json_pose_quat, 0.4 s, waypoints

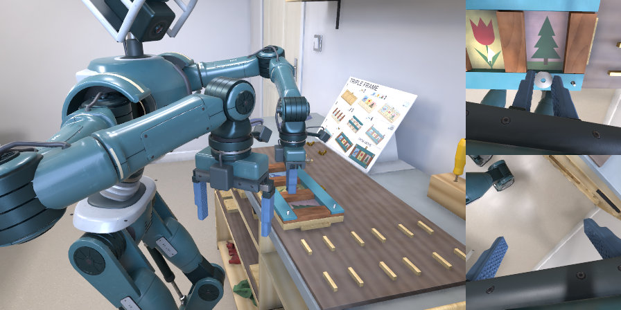R 300 -331 194, 0 0 -100, 94 -34 0, 110. L 412 2 95, 0 0 -100, 12 -99 0, 25. Base. Camera 368 -844 515, -12 92 -36, 99 12 -2
{"right": {"position": [0.300, -0.331, 0.194], "rotation": [0.002, -0.820, -0.573, -0.001], "gripper": 0.110}, "left": {"position": [0.412, 0.002, 0.095], "rotation": [0.001, -0.998, -0.061, 0.000], "gripper": 0.025}, "base": [0.000, 0.000, 0.000]}

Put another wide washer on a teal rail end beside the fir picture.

{"left": {"position": [0.405, -0.052, 0.097], "rotation": [-0.001, -0.998, -0.060, -0.001], "gripper": 0.020}}
